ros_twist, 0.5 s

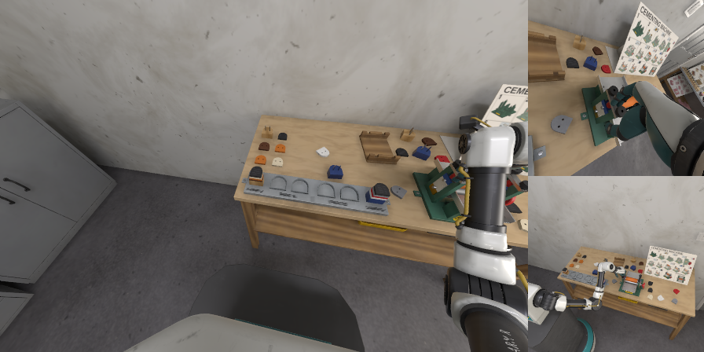R 523 -486 160, 0 0 -100, 73 -69 0, 39, tips 15 21 124, 24 72 125, 8 78 126, -10 40 66, -21 39 59. Base. Camera 109 12 578, 59 13 -80, 19 -98 -2

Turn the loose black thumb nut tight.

twist: {linear: {x: -0.058, y: -0.032, z: 0.000}, angular: {x: 0.00, y: 0.00, z: 0.00}}
gripper: {position: 0.026}
thumb: {thumb_x: 0.000, thumb_y: 0.000, thumb_z: 0.000}
index: {index_x: 0.000, index_y: -0.003, index_z: -0.001}
middle: {middle_x: -0.001, middle_y: -0.011, middle_z: -0.002}
ring: {ring_x: 0.000, ring_y: 0.000, ring_z: 0.000}
little: {little_x: 0.000, little_y: 0.000, little_z: 0.000}
cmd_vel: {linear: {x: 0.000, y: -0.001}, angular: {z: -0.003}}
